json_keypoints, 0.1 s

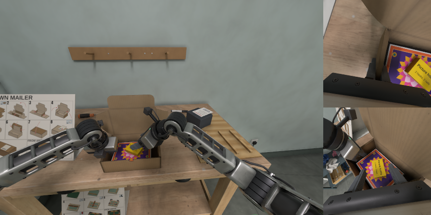R 490 61 982, 37 65 -67, 87 -50 0, 64. L 505 200 901, 36 0 -93, 1 -100 0, 9. Base. Camera 131 -7 1330, 88 -7 -47, -8 -100 0
{"right": {"points": [445.4, -16.7, 1062.4, 453.5, 81.4, 982.1, 526.2, 39.9, 982.3]}, "left": {"points": [461.7, 199.7, 1013.0, 504.6, 185.5, 900.9, 504.4, 214.4, 900.9]}, "base": [0.0, 0.0, 0.000]}

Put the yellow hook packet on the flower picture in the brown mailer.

{"right": {"points": [444.5, -17.5, 1067.0, 452.5, 80.7, 986.8, 525.2, 39.2, 986.9]}, "left": {"points": [461.3, 199.8, 1013.9, 504.3, 187.9, 901.9, 504.2, 212.4, 901.9]}, "base": [-0.1, 0.0, 0.000]}
